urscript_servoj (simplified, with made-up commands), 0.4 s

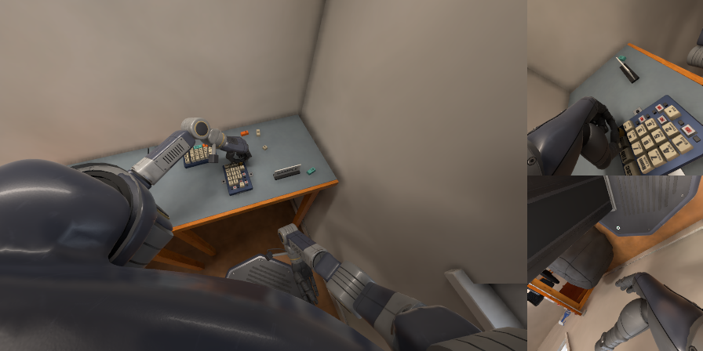R joints -29 20 -38 23 28 -109 8, 107 -149 657, -73 -62 27, -19 -19 -96, 96, tips 15 -12 123, 21 106 124, 4 106 125, -13 107 122, -28 104 102. L joints 75 50 -87 88 76 -63 -47, 469 258 831, 1 -1 -100, -61 79 -1, 0, tips 17 -40 106, 19 -51 106, 6 -43 74, -10 -41 66, -21 -39 60. Torso joints 593. Base. Camera 93 23 1439, 49 18 -86, 34 -94 0
right: servoj([-0.5143, 0.3491, -0.6585, 0.4034, 0.4944, -1.8970, 0.1421])
right: rq_move(0)
right: set_thumb([0.015, -0.012, 0.123])
right: set_index([0.021, 0.106, 0.124])
right: set_middle([0.004, 0.106, 0.125])
right: set_ring([-0.013, 0.107, 0.122])
right: set_little([-0.028, 0.104, 0.102])
left: servoj([1.3081, 0.8709, -1.5263, 1.5379, 1.3301, -1.0965, -0.8148])
left: rq_move(255)
left: set_thumb([0.017, -0.040, 0.106])
left: set_index([0.019, -0.051, 0.106])
left: set_middle([0.006, -0.043, 0.074])
left: set_ring([-0.010, -0.041, 0.066])
left: set_little([-0.021, -0.039, 0.060])
set_torso([0.593])
set_base([0.000, 0.000, 0.0000])

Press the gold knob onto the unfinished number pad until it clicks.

right: servoj([-0.5137, 0.3524, -0.6580, 0.4034, 0.4947, -1.9025, 0.1406])
left: servoj([1.3004, 0.8400, -1.5475, 1.4906, 1.3098, -1.0721, -0.8503])
left: set_thumb([0.018, -0.043, 0.104])
left: set_index([0.020, -0.047, 0.105])
left: set_middle([0.006, -0.043, 0.071])
left: set_ring([-0.010, -0.041, 0.063])
left: set_little([-0.021, -0.039, 0.057])
set_torso([0.592])
set_base([0.000, 0.000, 0.0002])
